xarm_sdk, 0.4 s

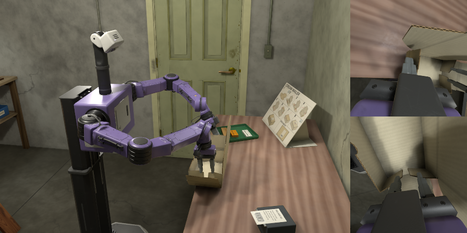R 560 -97 901, 10 0 -100, 99 -7 10, 44. L 595 144 948, 50 -23 -83, -3 -97 24, 0. Base. Camera 719 -1456 1736, -20 90 -38, 98 21 -3
right.set_servo_cartesian([560.3, -97.0, 900.9, 174.4, -0.6, 86.0])
right.set_gripper_position(402)
left.set_servo_cartesian([595.1, 143.6, 948.3, 163.8, -29.6, 6.2])
left.set_gripper_position(0)
base.move(0.0, 0.0, 0.0)

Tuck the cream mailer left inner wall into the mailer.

right.set_servo_cartesian([562.6, -102.0, 878.9, 176.2, -0.1, 85.8])
right.set_gripper_position(444)
left.set_servo_cartesian([595.5, 141.8, 946.3, 163.7, -29.6, 6.2])
left.set_gripper_position(2)
